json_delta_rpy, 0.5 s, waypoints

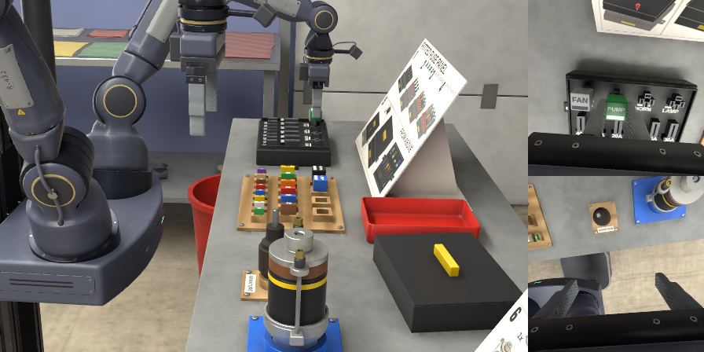R 325 -328 291, 0 0 -100, 0 -100 0, 110. L 488 404 93, 0 0 -100, 5 -100 0, 27. Base. Camera 477 -1353 596, -6 93 -36, 100 7 2

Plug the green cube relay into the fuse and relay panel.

{"right": {"position": {"x": -0.1, "y": 0.0, "z": 0.0}}, "left": {"position": {"x": 0.2, "y": -0.7, "z": -9.2}, "grip": 0.00}, "base": {"forward": 0.1, "left": 0.2, "turn_left": 0.0}}
